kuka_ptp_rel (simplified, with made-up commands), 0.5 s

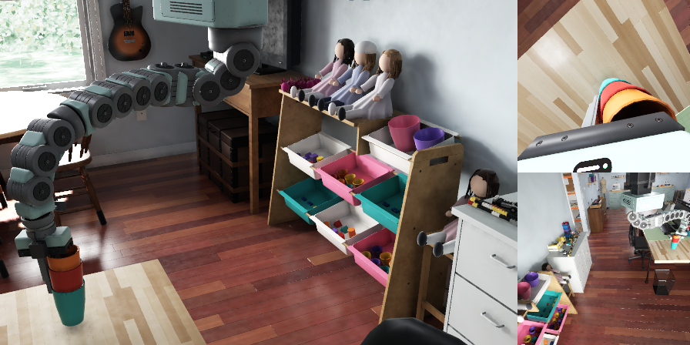R joints 115 33 -19 -5 10 -26 147, 158 -636 903, 7 6 -100, 72 69 9, 12. Torso joints 457. Base. Camera 1288 -1091 1632, -66 66 -37, 71 70 -1

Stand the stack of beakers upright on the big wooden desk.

PTP_REL {A1 -1.26, A2 0.38, A3 -0.94, A4 -1.06, A5 1.29, A6 1.23, A7 2.01}
GRIP(8.1)
